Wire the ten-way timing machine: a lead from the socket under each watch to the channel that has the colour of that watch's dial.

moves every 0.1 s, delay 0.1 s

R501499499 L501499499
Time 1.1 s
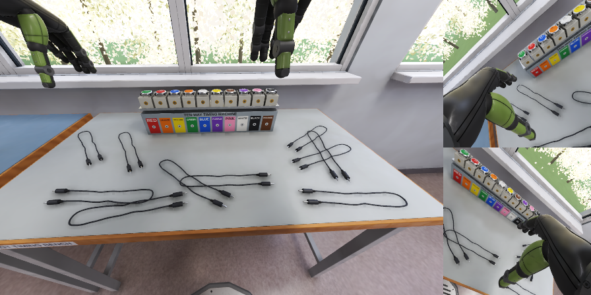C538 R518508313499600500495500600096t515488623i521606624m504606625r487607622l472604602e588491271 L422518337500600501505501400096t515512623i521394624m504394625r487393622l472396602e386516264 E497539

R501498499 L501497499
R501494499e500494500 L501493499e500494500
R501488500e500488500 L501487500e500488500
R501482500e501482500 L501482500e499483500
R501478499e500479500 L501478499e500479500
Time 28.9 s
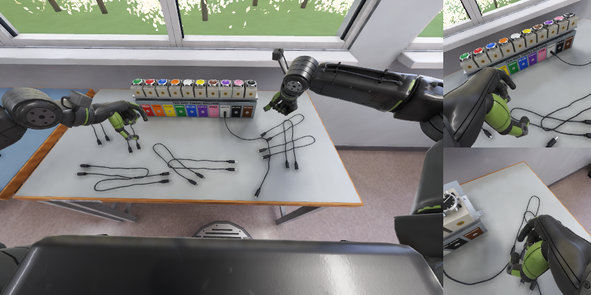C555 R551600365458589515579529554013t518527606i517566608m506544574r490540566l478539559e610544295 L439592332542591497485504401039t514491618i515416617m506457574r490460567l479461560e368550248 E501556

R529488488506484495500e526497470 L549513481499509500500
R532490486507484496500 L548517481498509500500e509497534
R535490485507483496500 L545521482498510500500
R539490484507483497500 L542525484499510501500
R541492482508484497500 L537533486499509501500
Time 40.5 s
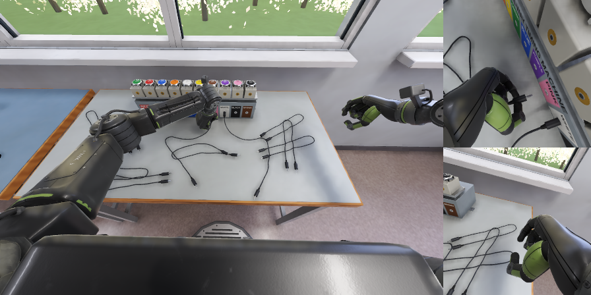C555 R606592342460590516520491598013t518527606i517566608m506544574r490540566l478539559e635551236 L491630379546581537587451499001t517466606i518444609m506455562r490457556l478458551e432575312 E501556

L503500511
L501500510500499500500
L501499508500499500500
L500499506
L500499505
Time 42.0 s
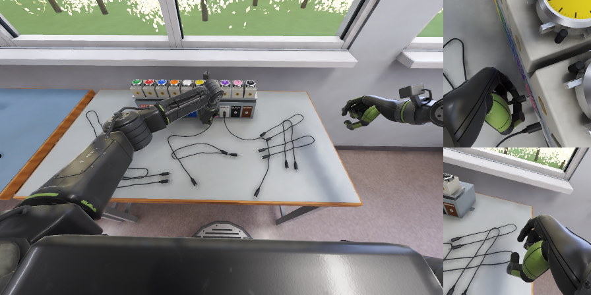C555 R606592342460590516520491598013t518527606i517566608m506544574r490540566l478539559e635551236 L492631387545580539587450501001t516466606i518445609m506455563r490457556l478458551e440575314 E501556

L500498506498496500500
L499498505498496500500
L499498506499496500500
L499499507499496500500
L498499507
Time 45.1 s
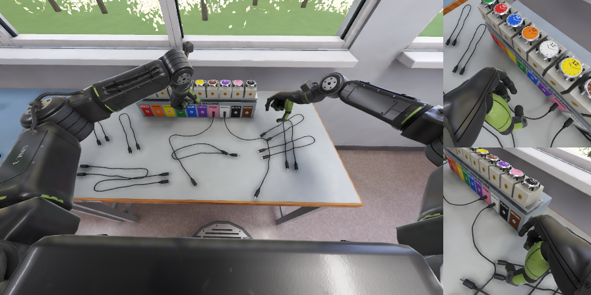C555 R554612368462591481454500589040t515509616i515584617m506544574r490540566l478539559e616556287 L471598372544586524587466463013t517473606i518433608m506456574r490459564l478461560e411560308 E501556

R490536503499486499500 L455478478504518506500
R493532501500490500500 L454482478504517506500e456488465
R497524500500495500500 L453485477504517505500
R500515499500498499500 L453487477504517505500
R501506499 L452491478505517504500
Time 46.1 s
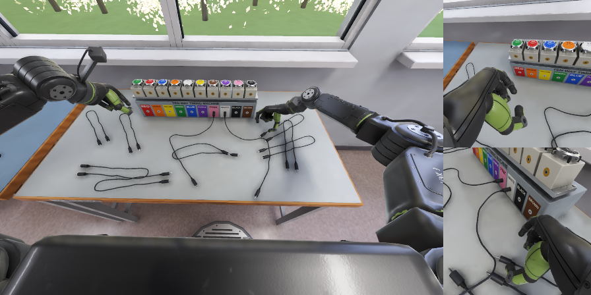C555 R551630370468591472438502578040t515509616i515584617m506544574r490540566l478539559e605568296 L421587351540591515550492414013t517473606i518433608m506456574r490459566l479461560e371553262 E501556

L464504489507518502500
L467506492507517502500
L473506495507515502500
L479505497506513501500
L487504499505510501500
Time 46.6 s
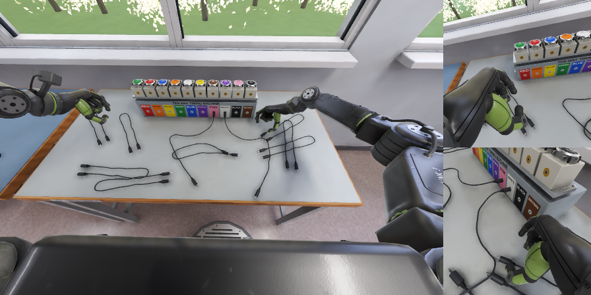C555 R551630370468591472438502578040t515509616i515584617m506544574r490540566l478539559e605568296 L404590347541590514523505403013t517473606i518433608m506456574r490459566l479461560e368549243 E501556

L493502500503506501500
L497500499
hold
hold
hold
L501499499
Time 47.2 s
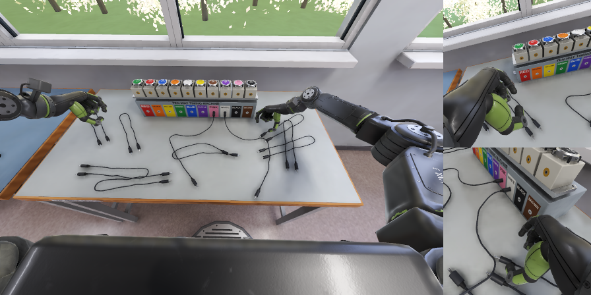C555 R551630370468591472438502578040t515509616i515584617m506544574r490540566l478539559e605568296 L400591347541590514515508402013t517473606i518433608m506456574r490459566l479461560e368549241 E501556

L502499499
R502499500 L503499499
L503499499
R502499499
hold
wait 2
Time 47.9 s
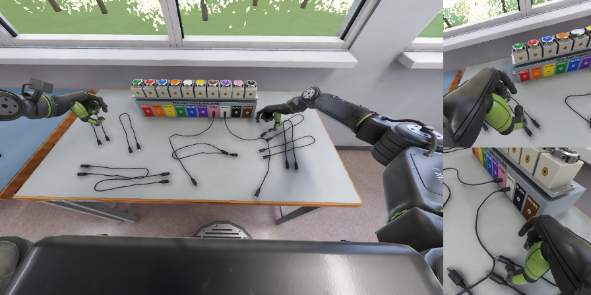C555 R552630370468591472438502578040t515509616i515584617m506544574r490540566l478539559e605568296 L401591347541590514515508402013t517473606i518433608m506456574r490459566l479461560e367549241 E501556

R500500499
R499501499
R499502498
R499503498501501501500
R498504497
R498504497500501500500e499499502
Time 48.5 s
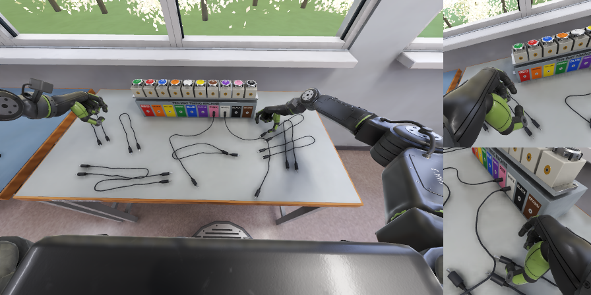C555 R551631370467591473438501579040t515509616i515584617m506544574r490540566l478539559e605569296 L401591347541590514515508402013t517473606i518433608m506456574r490459566l479461560e368549241 E501556

R499504498500501500500
R499503499
R500504498
R501504499
R501505499
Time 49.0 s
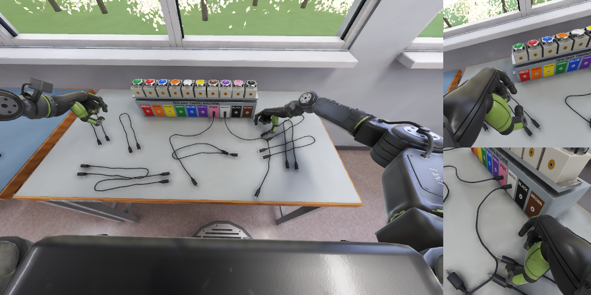C555 R550634370467591473439501579040t515509616i515584617m506544574r490540566l478539559e605569296 L401591347541590514515508402013t517473606i518433608m506456574r490459566l479461560e368549241 E501556

R500504499
R500504499
R501504499
R501504499
R501504499
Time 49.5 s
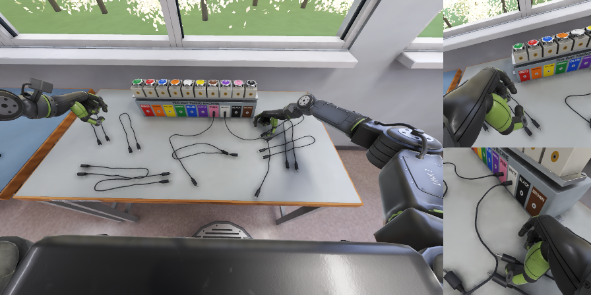C555 R550636370467591473439501579040t515509616i515584617m506544574r490540566l478539559e604571296 L401591347541590514515508402013t517473606i518433608m506456574r490459566l479461560e368549241 E501556

R501504499
R501505499
R501499499
hold
hold
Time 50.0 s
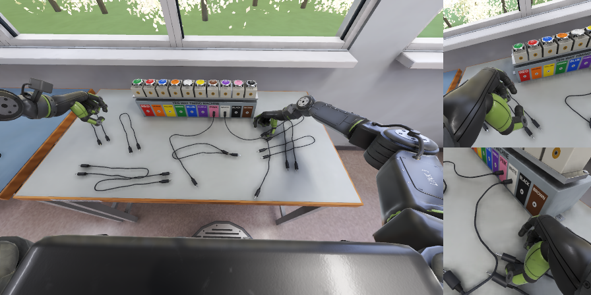C555 R550637370467591474439501579040t515509616i515584617m506544574r490540566l478539559e603572297 L401591347541590514515508402013t517473606i518433608m506456574r490459566l479461560e368549241 E501556

hold
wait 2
Ri500500499
R499502500t501511491i501488491
R497504500t501512491
R497504499t501510492i501490493
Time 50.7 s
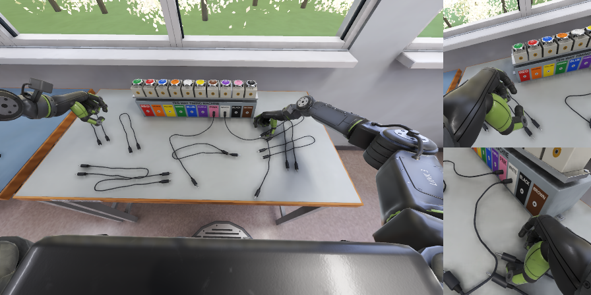C555 R550638370467591473439501579031t516515612i516577612m506544574r490540566l478539559e603572297 L401591347541590514515508402013t517473606i518433608m506456574r490459566l479461560e368549241 E501556

R498503499t501506497i501493498
R500502498t501509499i501488500
R500501498i501488500
R501501498t501507500i501495500
R502501497t501506500i501496500
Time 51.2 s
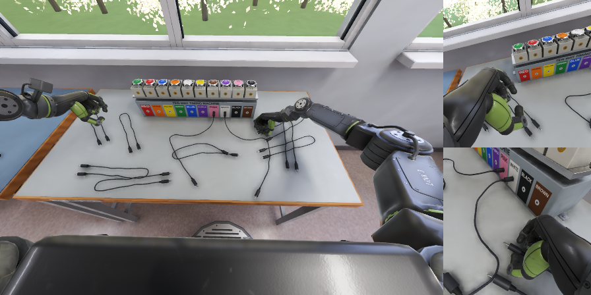C555 R549640370467591473439501579010t517528606i518562608m506544574r490540566l478539559e602574297 L401591347541590514515508402013t517473606i518433608m506456574r490459566l479461560e368549241 E501556

Rt500506500
R503501497t499500500i500496499
R502501496t500503497i501490496m500500497r500501498l500500498
R503501496t501509494i503485492r500500497
R503501496t502512493i503485491m500500497l501500497
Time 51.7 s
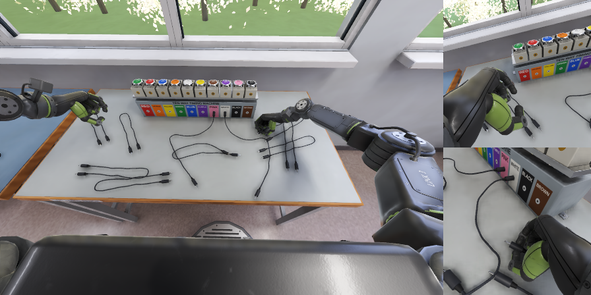C555 R550640369467591474439501579003t517533606i518558607m506544574r490540565l478539559e603574296 L401591347541590514515508402013t517473606i518433608m506456574r490459566l479461560e368549241 E501556

Rt501509496i502489495m500500497r500500497
Rt502511495i503487494m500500497r500500497l501501498
R501500498t501512494i502486492m500500497l501501498
Rt502514493i503484490m500500497r500500497l500500498
Rm500500497l500500498
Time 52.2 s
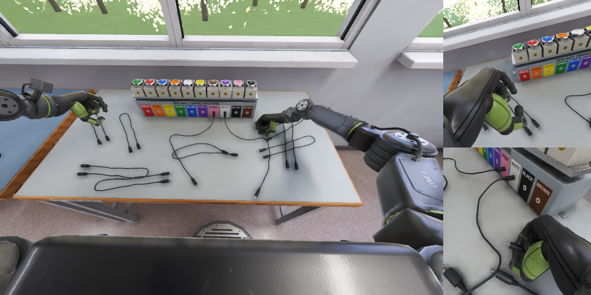C555 R550640369467591474439501579000t518534605i519556608m507544568r491540561l479540555e604574296 L401591347541590514515508402013t517473606i518433608m506456574r490459566l479461560e368549241 E501556

Ri503484490m500500497r499500497l500500498
Rm500500497l500501498
hold
Rm500501498r500501499l500501499
hold
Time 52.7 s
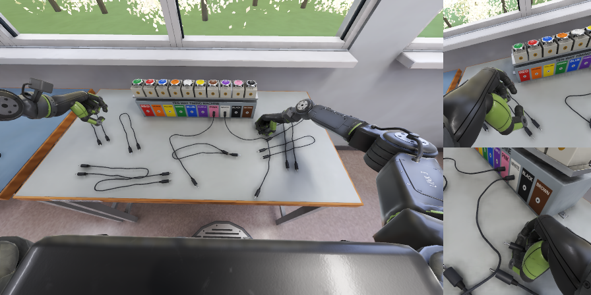C555 R550640369467591474439501579000t518534606i519556608m507544564r490540557l478541552e604574296 L401591347541590514515508402013t517473606i518433608m506456574r490459566l479461560e368549241 E501556

hold
R501494498r500501499l500501499
R501487499499501500500
R499479500499503500500t502512494i503485491r500501499
R498475499499505499500t501507496i502489494m500501499r500501499
R497477499499510499500t501504498i501492496
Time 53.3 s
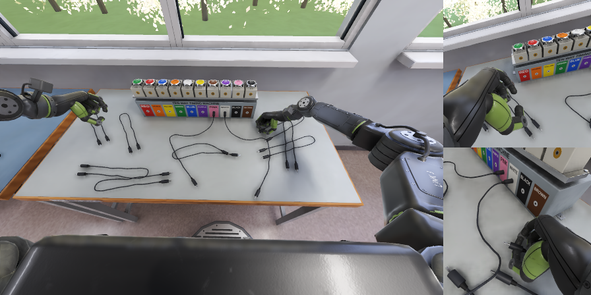C555 R550636368467590473441502580001t518534606i519556608m507545563r490542556l478542551e605571295 L401591347541590514515508402013t517473606i518433608m506456574r490459566l479461560e367549241 E501556

R495482501498514498500r499502499e508481498
R493489501497516498500i502492495e504479502
R492493501496518498500
R493496501496519498500
R493496501496519498500
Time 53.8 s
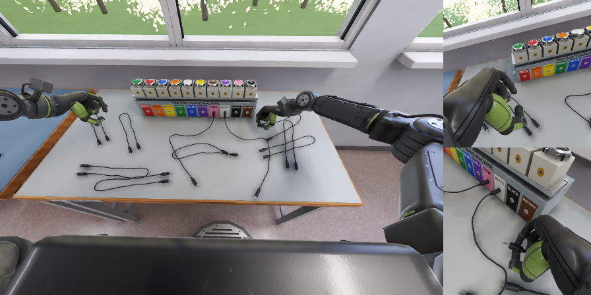C555 R546628369464591478463508592002t518534606i519556609m507546562r489543555l478542551e609561295 L401591347541590514515508402013t517473606i518433608m506456574r490459566l479461560e367549241 E501556

R492496500496520499500
R492496501496520499500
R492497501495519500500
R492497501495519500500
R492498500495520500500
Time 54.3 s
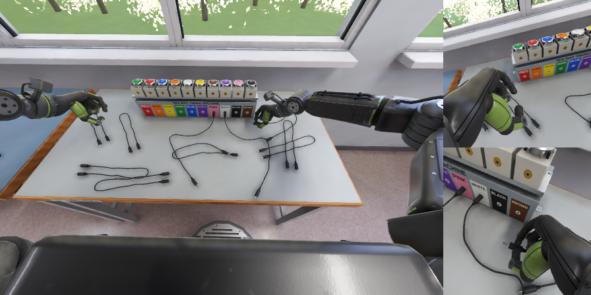C555 R542627371459590485497515599002t518534606i520556609m507546562r489544555l478542551e607551298 L401591347541590514515508402013t517473606i518433608m506456574r490459566l479461560e368549241 E501556

R493497501496520500500
R492498500496520500500e489495508
R492498501496519501500e487495509
R492498501496519501500
R493500500496520501500
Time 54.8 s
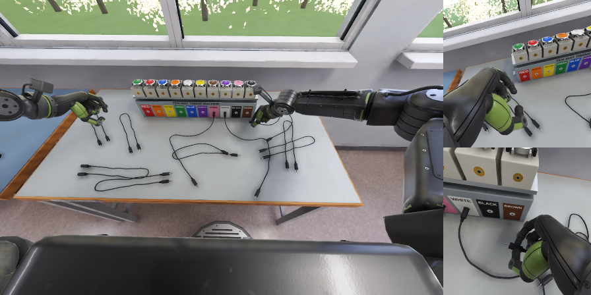C555 R537626372454589493531523592002t518534606i520556609m507546562r489544555l478542551e601548302 L401591347541590514515508402013t517473606i518433608m506456574r490459566l479461560e368549241 E501556

R492498500496520502500
R492500500496519502500
R492500501496519502500
R491500500496519503500e485501508
R492499500497519503500e486499507
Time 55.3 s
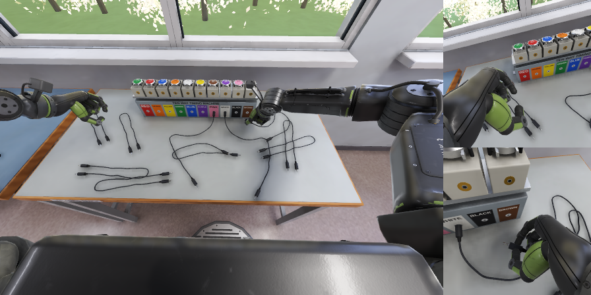C555 R532626373451587503561531573002t518534606i520556609m507546562r489544555l478542551e595549306 L401591347541590514515508402013t517473606i518433608m506456574r490459566l479461560e368549241 E501556

R492499501497519503500e484502508
R492500501497519503500e483503508
R492502500498519503500e484503507
R492501500498519503500
R491501499498519504500
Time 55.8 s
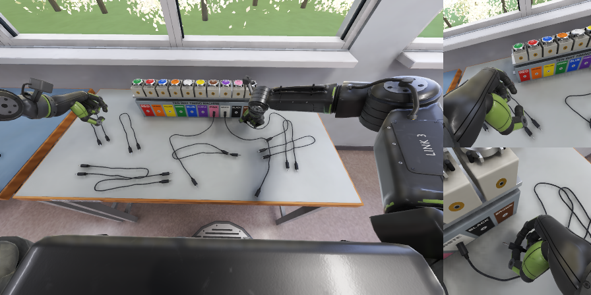C555 R527627374449585517580539546002t518534606i520556609m507546562r489544555l478542551e587549309 L401591347541590514515508402013t517473606i518433608m506456574r490459566l479461560e368549241 E501556

R491502500498519504500
R491502500499519504500
R491502501499518504500t501504498i501491494m500499500
R492502502499518504500
R494503504499515503500e482504505
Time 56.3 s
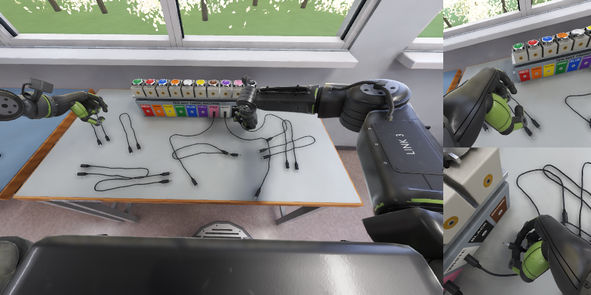C555 R522628375452582531588546515002t518534606i520556609m507546562r489544555l478542551e579553312 L401591347541590514515508402013t517473606i518433608m506456574r490459566l479461560e368549241 E501556

R495504506500512503500
R497503507500508502500
R499502506500504501500
R500501504
hold
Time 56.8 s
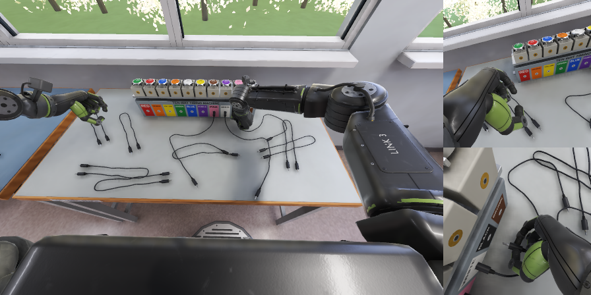C555 R520630379455580540587550497002t518534606i520556608m507545562r489544555l478542551e573555314 L401591347541590514515508402013t517473606i518433608m506456574r490459566l479461560e368549241 E501556

hold
hold
R502499502500501500500
R502499505499501500500
R501500508498502500500
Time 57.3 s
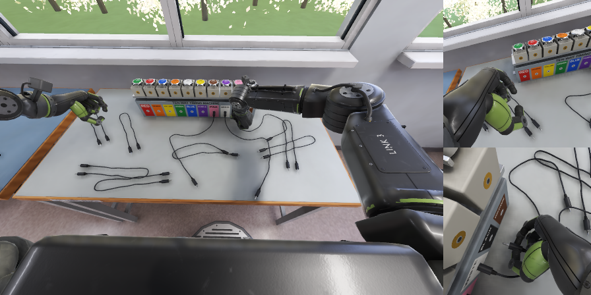C555 R520630380456580540587550497002t518534606i520556608m507545562r489544555l478542551e572555314 L401591347541590514515508402013t517473606i518433608m506456574r490459566l479461560e368549241 E501556

R500500510498502500500
R500500509
R501499507
R501498506
R501498505
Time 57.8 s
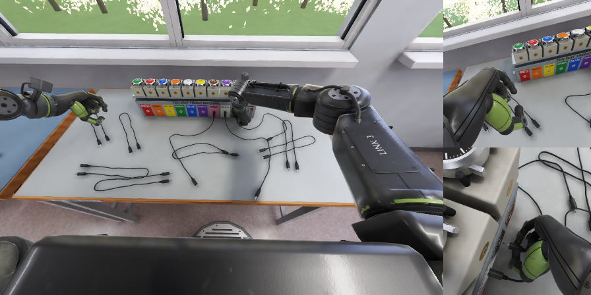C555 R520631385456581539587549494002t518534606i520556608m507545562r489544555l478542551e568557314 L401591347541590514515508402013t517473606i518433608m506456574r490459566l479461560e368549241 E501556

R501499504
R501499503
Rt502505498i500490493
R501498501t503507497i501488492
Rt503509496i502488492
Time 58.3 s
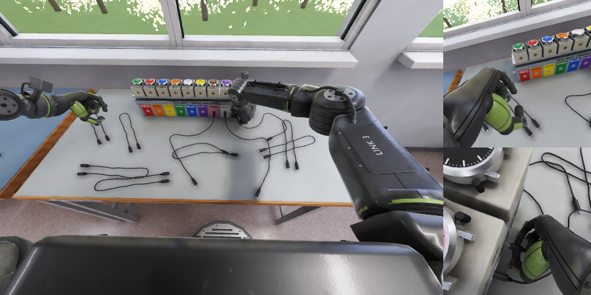C555 R520631387456581539587550494001t518534606i519556608m507545562r489544555l478542551e566558315 L401591347541590514515508402013t517473606i518433608m506456574r490459566l479461560e368549241 E501556

Rt503511495i503487491
R502499501500501501500t503515492i504483488m500500501r500500501
R501499504499502501500t504522486i506477481
R501499506499503500500t504523485i506477480
R501499506498503500500t505525484i507475479
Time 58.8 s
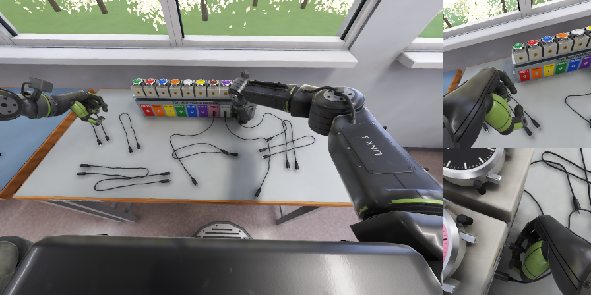C555 R520630388456581539586550492001t518534606i519555608m507545563r490543556l478542551e565558315 L401591347541590514515508402013t517473606i518433608m506456574r490459566l479461560e368549241 E501556

R502499506498504500500t505525485
R502499506499504500500
R502499507499503500500
R503499507499502500500
R503499507
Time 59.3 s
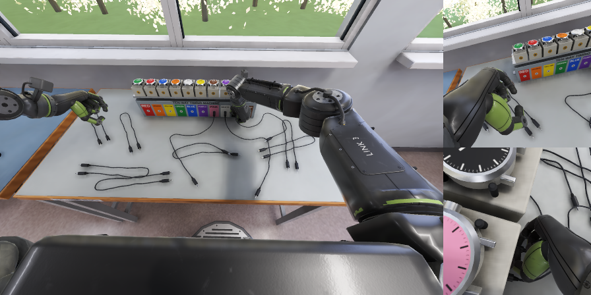C555 R519631390459582538586550486000t517535606i519556608m507545563r490543556l478542551e560560316 L401591348541590514515509402013t517473606i518433608m506456574r490459566l479461560e368549242 E501556

hold
Rt504524483i506474480r500500499
R503499507
hold
hold
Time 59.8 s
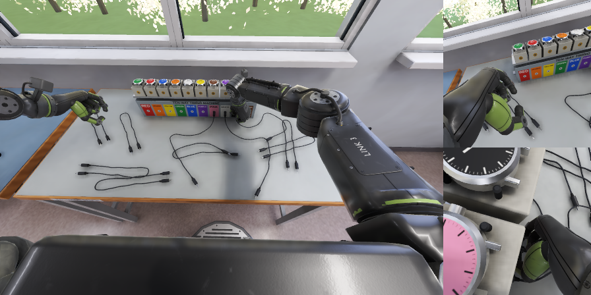C555 R520631391459583539586550485000t515535605i519556608m507545563r490543556l478542551e559560316 L401591348541590514515509402013t517473606i518433608m506456574r490459566l479461560e368549242 E501556

hold
hold
hold
R502499504
R502499506
hold
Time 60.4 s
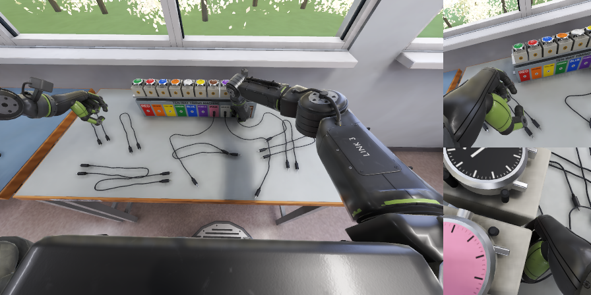C555 R520631391459583538585550485000t514536605i519556608m507545563r490543556l478542551e558560316 L401591347541590514515508402013t517473606i518433608m506456574r490459566l479461560e368549242 E501556

R502499506
Rt507523484
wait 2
R502499501t504513493i503485492 L507500501
R502498498t500501500i500499500 L515500500500501500500
R502498497t500498500i500502500 L528499499500503500500
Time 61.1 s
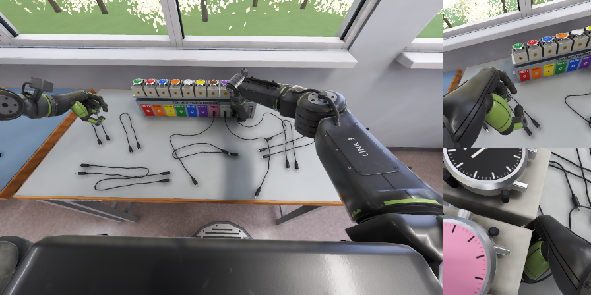C555 R520631391459583539585550485000t514536606i519556608m507545563r490543556l478542551e559560316 L402591347541590514516508402013t517473606i518433608m506456574r490459566l479461560e368549242 E501556

Rt500496501i500504500 L538499498499504500500
R503496494501499500500t500491501i499510499m500499503r500499502l500499501 L548500497499506500500
R505491490502497500500t502497500i500503499m500499505 L554500496499506500500
R509481484502494499500t502496499i499506499m500499507r500498506l501497503 L558501495499506500500
R512473481502491498500t502499499m500500506r500499504l501498506 L557502496499507500500
